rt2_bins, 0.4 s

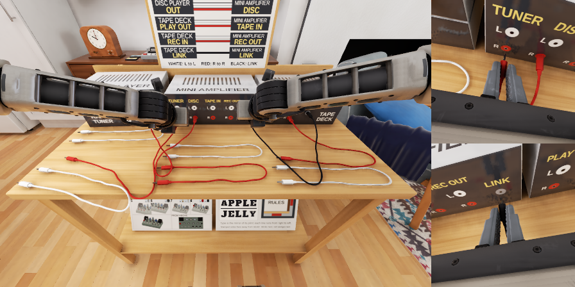R 580 -123 61, 74 -1 -67, -1 -100 0, 11. L 583 125 41, 75 -1 -67, -1 -100 -1, 11. Base. Head -1 41. Camera 124 -1 342, 75 -1 -66, -2 -100 0

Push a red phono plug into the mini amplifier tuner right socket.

0 130 127 128 128 128 128 255 130 128 128 128 128 128 254 128 128 128 128 128
